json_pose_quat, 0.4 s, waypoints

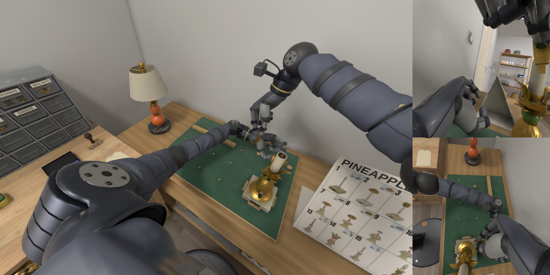R 498 136 281, -43 -35 -83, 38 76 -52, 0, tips 15 39 124, 16 55 126, 6 43 72, -10 41 63, -21 39 57. L 564 54 147, -42 -81 -42, -61 59 -53, 11, tips 18 -28 106, 18 -66 108, 7 -43 74, -10 -40 66, -21 -39 59. Base. Camera 113 51 612, 55 44 -71, 63 -78 0
{"right": {"position": [0.498, 0.136, 0.281], "rotation": [0.171, -0.250, -0.923, 0.235], "gripper": 0.000, "thumb": [0.015, 0.039, 0.124], "index": [0.016, 0.055, 0.126], "middle": [0.006, 0.043, 0.072], "ring": [-0.010, 0.041, 0.063], "little": [-0.021, 0.039, 0.057]}, "left": {"position": [0.564, 0.054, 0.147], "rotation": [0.353, 0.199, -0.819, 0.406], "gripper": 0.011, "thumb": [0.018, -0.028, 0.106], "index": [0.018, -0.066, 0.108], "middle": [0.007, -0.043, 0.074], "ring": [-0.010, -0.040, 0.066], "little": [-0.021, -0.039, 0.059]}, "base": [0.000, 0.000, 0.000]}

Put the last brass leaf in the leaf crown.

{"right": {"position": [0.464, 0.121, 0.260], "rotation": [0.063, -0.072, -0.951, 0.293], "thumb": [0.016, 0.040, 0.124], "index": [0.016, 0.054, 0.125]}, "left": {"position": [0.564, 0.039, 0.144], "rotation": [0.254, 0.171, -0.836, 0.456], "gripper": 0.012, "little": [-0.022, -0.039, 0.059]}}
